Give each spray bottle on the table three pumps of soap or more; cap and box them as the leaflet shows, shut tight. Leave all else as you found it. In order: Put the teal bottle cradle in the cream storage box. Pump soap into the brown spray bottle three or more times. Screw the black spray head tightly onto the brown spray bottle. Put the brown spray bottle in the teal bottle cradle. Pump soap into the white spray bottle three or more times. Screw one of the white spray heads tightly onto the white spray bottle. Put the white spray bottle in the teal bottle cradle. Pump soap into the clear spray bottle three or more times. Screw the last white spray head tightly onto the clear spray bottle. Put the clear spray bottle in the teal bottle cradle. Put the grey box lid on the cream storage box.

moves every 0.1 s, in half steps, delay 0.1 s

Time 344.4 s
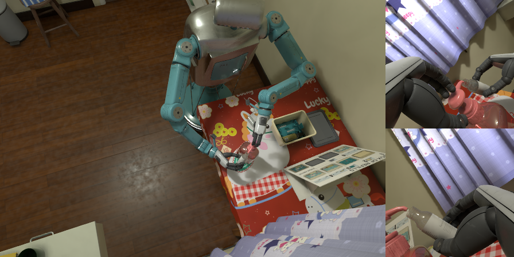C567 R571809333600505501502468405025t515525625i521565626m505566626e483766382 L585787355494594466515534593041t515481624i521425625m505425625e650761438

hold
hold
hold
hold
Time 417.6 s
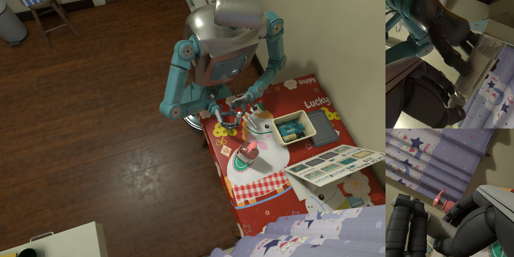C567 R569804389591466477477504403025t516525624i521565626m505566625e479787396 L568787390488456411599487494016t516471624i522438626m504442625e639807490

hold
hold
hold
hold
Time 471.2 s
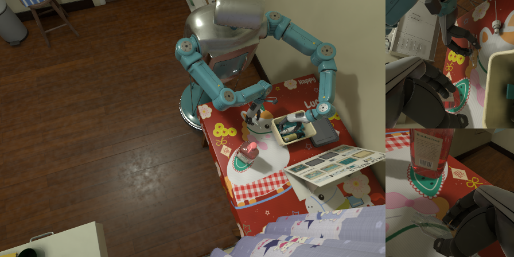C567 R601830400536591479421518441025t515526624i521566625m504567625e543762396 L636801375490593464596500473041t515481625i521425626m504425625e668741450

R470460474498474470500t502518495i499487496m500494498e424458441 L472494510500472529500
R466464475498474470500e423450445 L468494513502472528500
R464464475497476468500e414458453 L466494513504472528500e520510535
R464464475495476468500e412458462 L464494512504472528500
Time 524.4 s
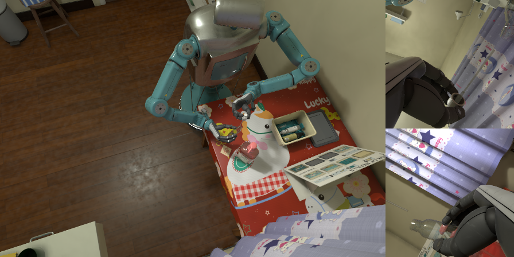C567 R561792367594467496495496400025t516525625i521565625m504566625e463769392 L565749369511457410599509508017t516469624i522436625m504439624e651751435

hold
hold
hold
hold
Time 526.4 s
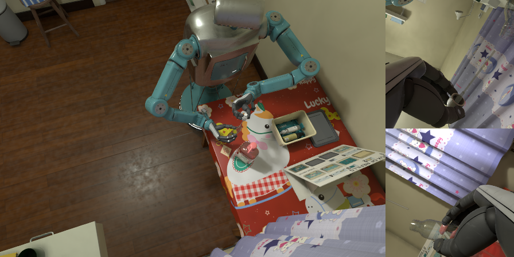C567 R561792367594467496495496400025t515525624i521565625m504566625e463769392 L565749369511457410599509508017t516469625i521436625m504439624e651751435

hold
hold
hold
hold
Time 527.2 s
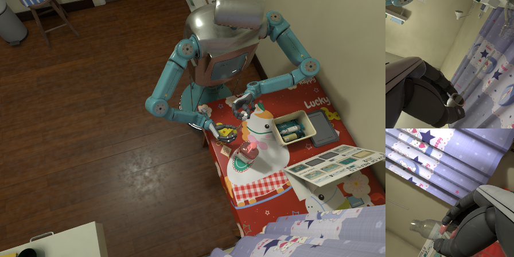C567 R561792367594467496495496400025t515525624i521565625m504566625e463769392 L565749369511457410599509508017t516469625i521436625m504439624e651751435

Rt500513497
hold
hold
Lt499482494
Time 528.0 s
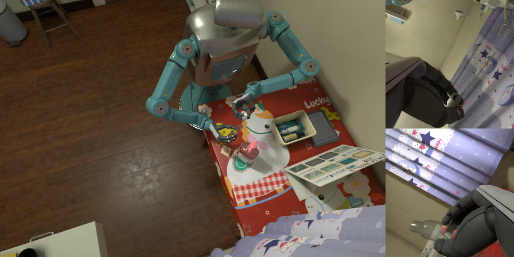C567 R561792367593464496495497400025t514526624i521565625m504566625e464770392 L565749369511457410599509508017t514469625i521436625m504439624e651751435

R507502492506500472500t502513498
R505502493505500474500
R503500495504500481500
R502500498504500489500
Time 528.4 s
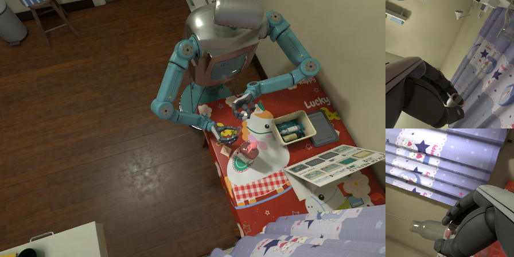C567 R562791365585447495495501400025t514525624i521565625m504566625e469776392 L565749369511457410599509508017t514469625i521436625m504439624e651751435

hold
R500500500500500500500
hold
hold
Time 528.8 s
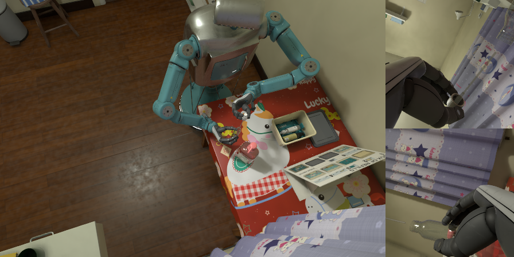C567 R562791365582443495496503400025t514525625i521565625m504566625e471777392 L565749369511457410599509508017t514469625i521436625m504439624e651751435

Rt503513497
hold
hold
hold
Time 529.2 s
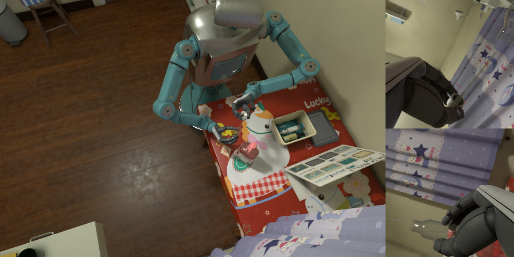C567 R562791365582443495496503400025t515525625i521565625m504566625e471777392 L565749369511457410599509508017t514469625i521436625m504439624e651751435

hold
hold
hold
hold
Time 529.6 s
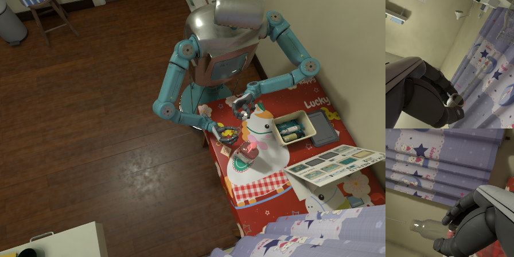C567 R562791365582443495496503400025t515525625i521565625m504566625e471777392 L565749369511457410599509508017t514469625i521436625m504439624e651751435

Lt502482494
hold
hold
hold
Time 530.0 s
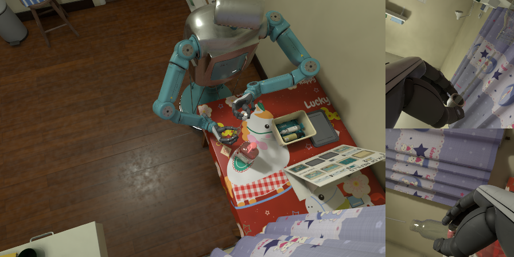C567 R562791365582443495496503400025t515525625i521565625m504566625e471777392 L565749369511457410599509508017t515469625i521436625m504439624e651751435

hold
hold
hold
hold
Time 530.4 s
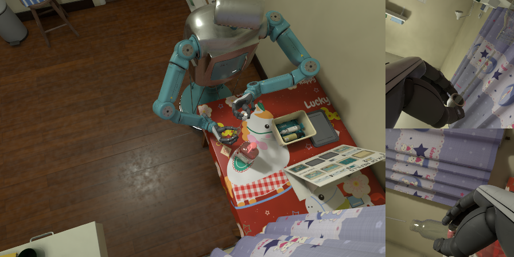C567 R562791365582443495496503400025t515525625i521565625m504566625e471777392 L565749369511457410599509508017t515469625i521436625m504439624e651751435

hold
hold
hold
hold
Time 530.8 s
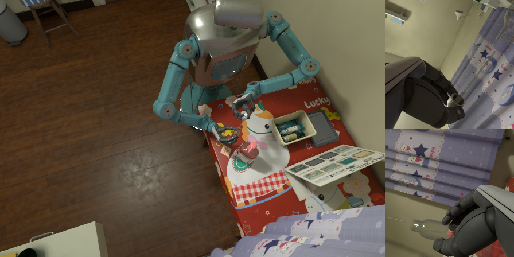C567 R562791365582443495496503400025t515525625i521565625m504566625e471777392 L565749369511457410599509508017t515469625i521436625m504439624e651751435

hold
hold
hold
hold
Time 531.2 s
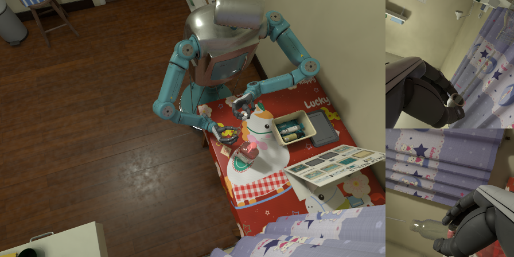C567 R562791365582443495496503400025t515525625i521565625m504566625e471777392 L565749369511457410599509508017t515469625i521436625m504439624e651751435

hold
hold
hold
hold
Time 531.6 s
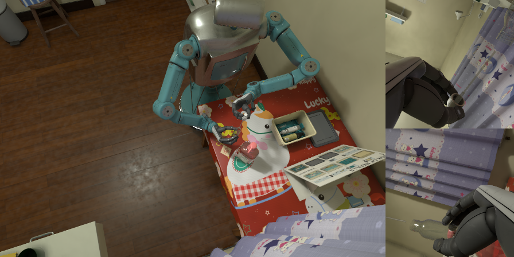C567 R562791365582443495496503400025t515525625i521565625m504566625e471777392 L565749369511457410599509508017t515469625i521436625m504439624e651751435

L505502503500500502500
L509504504501500506500
L509506502502500508500
L506508499501502506500
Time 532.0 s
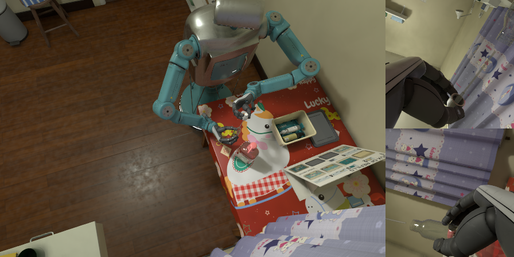C567 R562791365582443495496503400025t515525625i521565625m504566625e471777392 L566749369511458410599511508017t515469625i521436625m504439624e651751436

L503510497499502506500
L502512500
L500516500500500502500
L500520498t500482494
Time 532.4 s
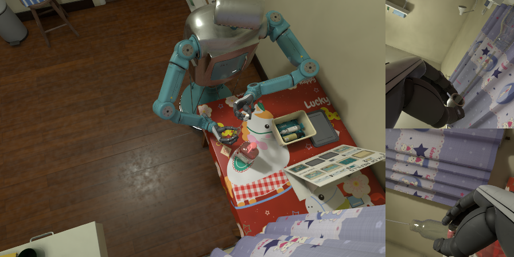C567 R562791365582443495496503400025t515525625i521565625m504566625e471777392 L567751369512458410599515507017t515469625i521436625m504439624e651754437

L498524498
L498526498
L498518498e495506497
Le497498497
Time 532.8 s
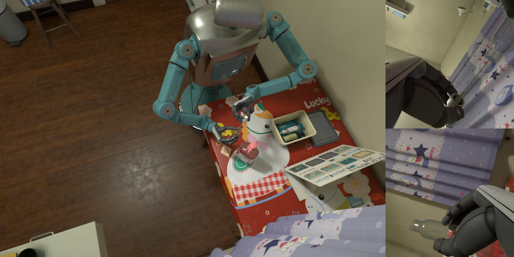C567 R562791365582443495496503400025t515525625i521565625m504566625e471777392 L567756369513459410599515507017t515469625i521436625m504439624e651757437

hold
hold
hold
hold
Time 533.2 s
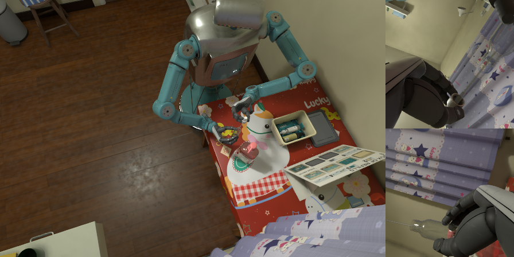C567 R562791365582443495496503400025t515525625i521565625m504566625e471777392 L567757369513459410599515507017t515469625i521436625m504439624e650757437

hold
hold
hold
hold
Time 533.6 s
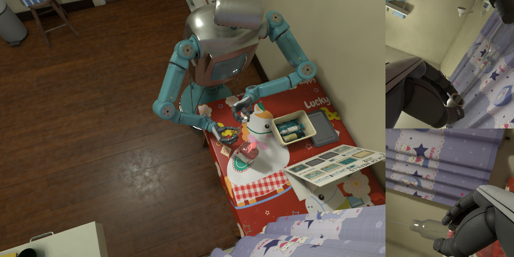C567 R562791365582443495496503400025t515525625i521565625m504566625e471777392 L567757368513459410599515507017t515469625i521436625m504439624e650757437

hold
L500516498
Rt501513496 L497534497502500502500
L495544497504500501500
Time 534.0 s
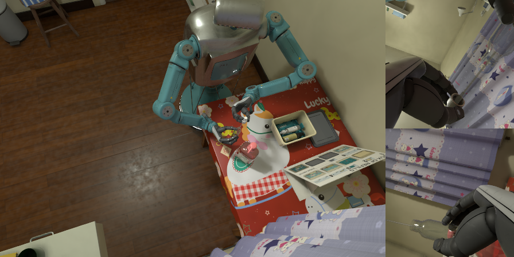C567 R562791365582443495496503400025t515525625i521565625m504566625e471777392 L567758368513459410599515507017t515469625i521436625m504439624e650758437

L495546495e488520501
L495544495502500500500e485518499
L495540497504500501500e488518501
L497532497
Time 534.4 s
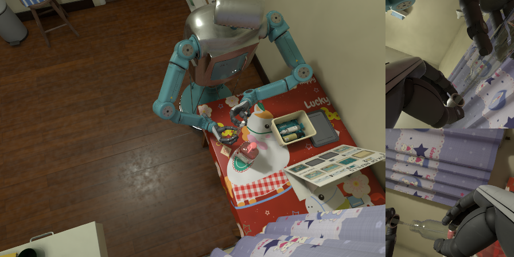C567 R562791365582443495496503400025t515526624i521565625m504566625e471777392 L566767367513461409599515507017t515469625i521436625m504439624e647763437

L497524497
hold
L500504500
hold
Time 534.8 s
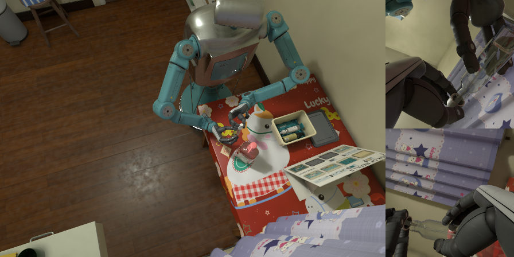C567 R562791365582443495496503400025t515526624i521565625m504566625e471777392 L565772367513462408598516507017t515469625i521436625m504439624e646766437

hold
hold
hold
hold
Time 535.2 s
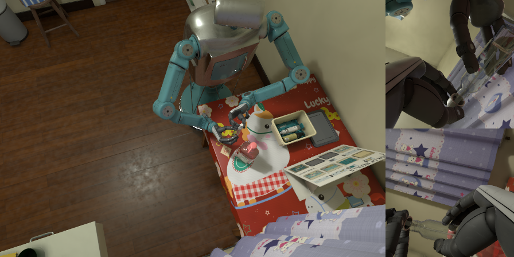C567 R562791365582443495496503400025t515526624i521565625m504566625e471777392 L565772367513462408598516507017t515469625i521436625m504439624e646766437

hold
hold
hold
hold
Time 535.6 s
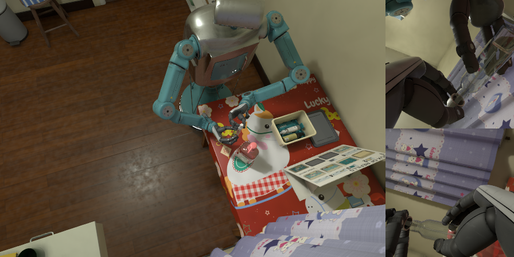C567 R562791365582443495496503400025t515526624i521565625m504566625e471777392 L565772367513462408598516507017t515469625i521436625m504439624e646766437

L500504502
L498510502498500498500
L498510502496500499500
L498508502
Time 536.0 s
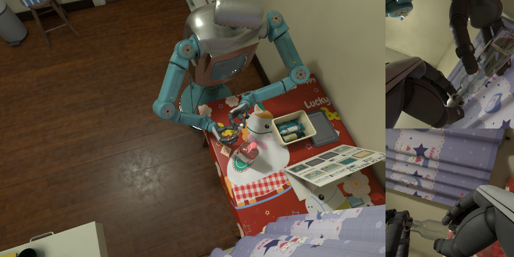C567 R562791365582443495496503400025t515526624i521565625m504566625e471777392 L565773367513462409599515507017t515469625i521436625m504439624e646766437

L500504502498500500500
L500502500
hold
hold
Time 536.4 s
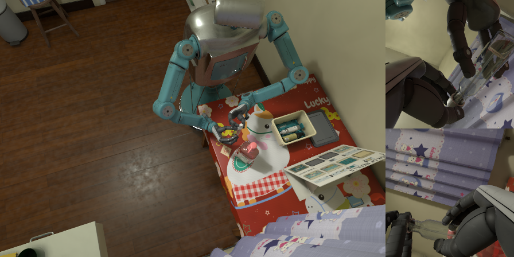C567 R562791365582443495496503400025t515526624i521565625m504566625e471777392 L565774367513460409599516507017t515469625i521436625m504439624e645767438

hold
hold
hold
hold
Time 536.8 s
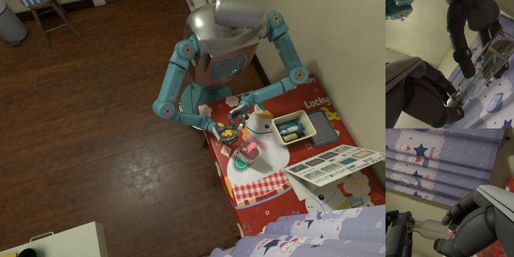C567 R562791365582443495496503400025t515526624i521565625m504566625e471777392 L565774367513460409599516507017t515469625i521436625m504439624e645767438

hold
hold
hold
hold
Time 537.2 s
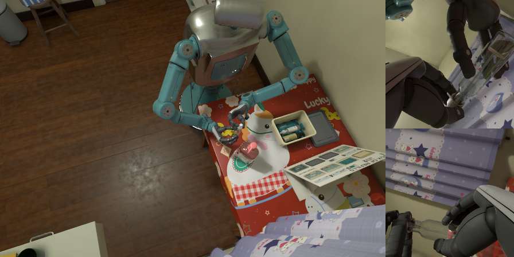C567 R562791365582443495496503400025t515526624i521565625m504566625e471777392 L565774367513460409599516507017t515469625i521436625m504439624e645767438

hold
L500504498
L500508498
L498508500
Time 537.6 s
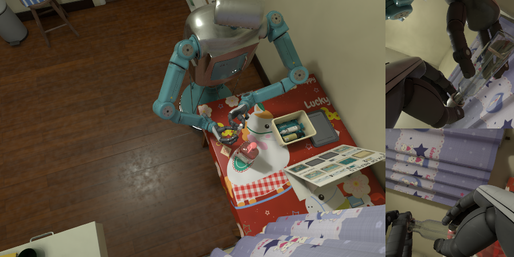C567 R562791365582443495496503400025t515526624i521565625m504566625e471777392 L565774367513460409599516507017t515469625i521436625m504439624e645767437

L498508500
Rt503515497i499489497
Rt504516496i499488496m501496498 L500506500
Rt503513497i499490497
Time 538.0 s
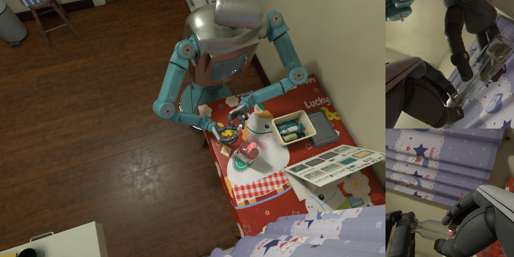C567 R562791365582443495496503400025t514526624i521565625m504567625e471777392 L565776367513460409599516507017t514469625i521436625m503439625e644768438

Rm500497499
Ri500491497m500498499
hold
Lt502483494m501508496
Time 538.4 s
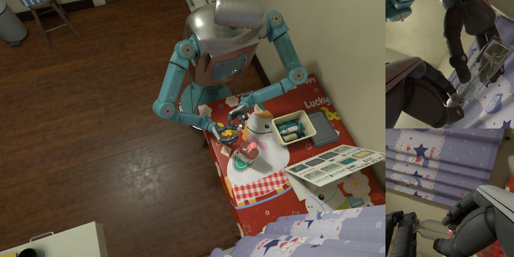C567 R562791365582443495496503400025t515525624i520565625m505566625e471777392 L565776367513460409599516507017t514469625i521436625m503439625e644768438

hold
hold
hold
hold
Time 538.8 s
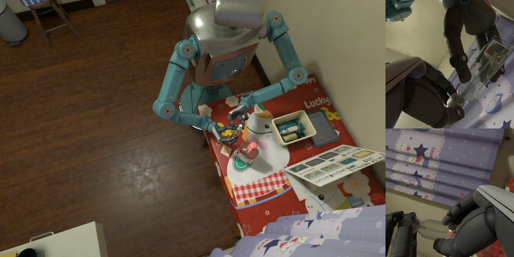C567 R562791365582443495496503400025t515526624i520566625m505566625e471777392 L565776367513460409599516507017t515470624i521436625m504440624e644768438

hold
hold
hold
hold
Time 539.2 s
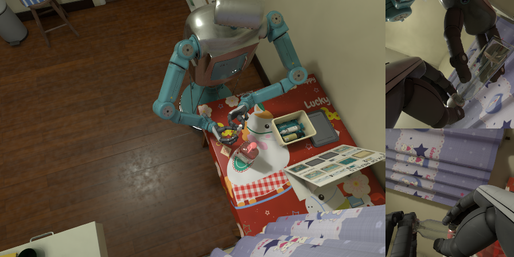C567 R562791365582443495496503400025t515526624i520566625m505566625e471777392 L565776367513460409599516507017t515470624i521436625m504440624e644768438

hold
hold
hold
hold
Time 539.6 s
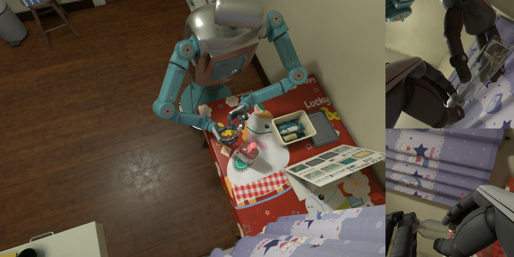C567 R562791365582443495496503400025t515526624i520566625m505566625e471777392 L565776367513460409599516507017t515470624i521436625m504440624e644768438

Rt501513497
hold
hold
hold
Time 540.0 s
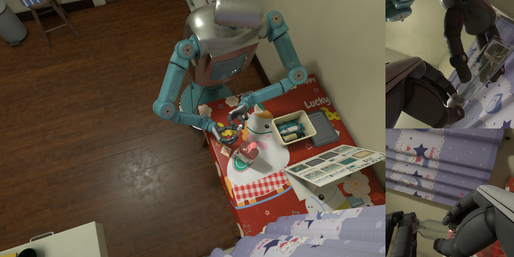C567 R562791365582443495496503400025t515526624i520566625m505566625e471777392 L565776367513460409599516507017t515470624i521436625m504440624e644768438

hold
hold
hold
hold
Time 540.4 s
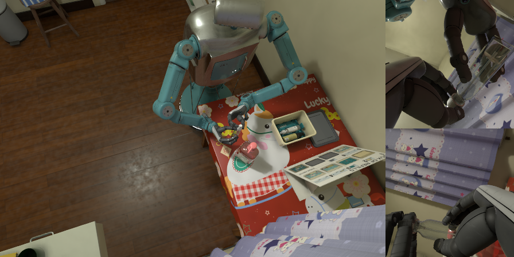C567 R562791365582443495496503400025t515526624i520566625m505566625e471777392 L565776367513460409599516507017t515470624i521436625m504440624e644768438

hold
hold
hold
hold
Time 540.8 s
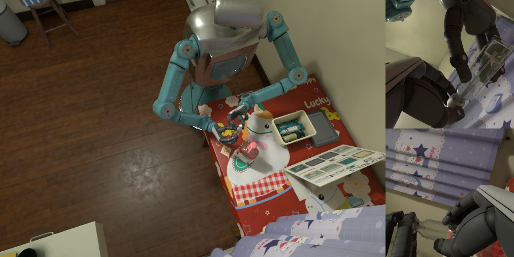C567 R562791365582443495496503400025t515526624i520566625m505566625e471777392 L565776367513460409599516507017t515470624i521436625m504440624e644768438

hold
hold
hold
hold
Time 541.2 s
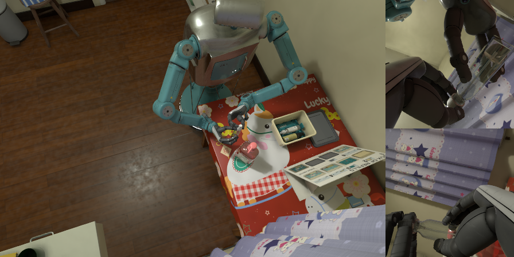C567 R562791365582443495496503400025t515526624i520566625m505566625e471777392 L565776367513460409599516507017t515470624i521436625m504440624e644768438

hold
Li500512496m501506498
hold
hold
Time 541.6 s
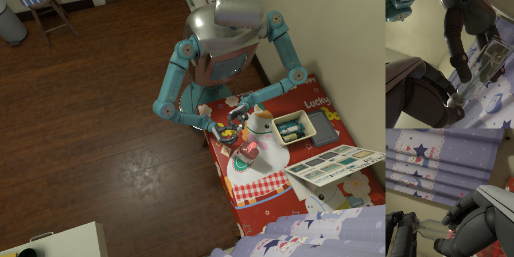C567 R562791365582443495496503400025t515526624i520566625m505566625e471777392 L565776367513460409599516507017t515470624i521437625m504440624e644768438

hold
hold
hold
hold
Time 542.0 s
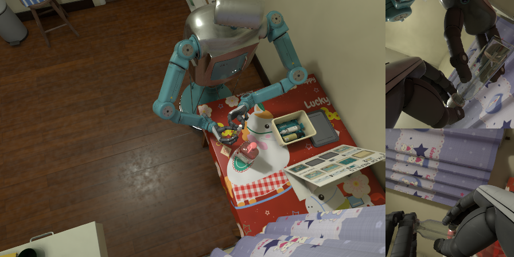C567 R562791365582443495496503400025t515526624i520566625m505566625e471777392 L565776367513460409599516507017t515470624i521437625m504439624e644768438

hold
hold
hold
hold
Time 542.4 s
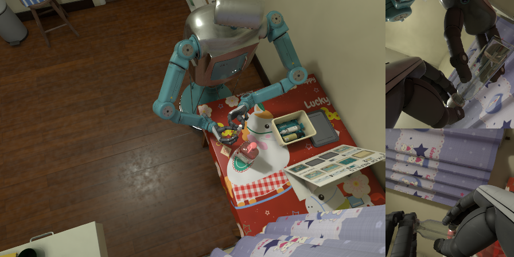C567 R562791365582443495496503400025t515526624i520566625m505566625e471777392 L565776367513460409599516507017t515470624i521437625m504439624e644768438

hold
hold
hold
hold
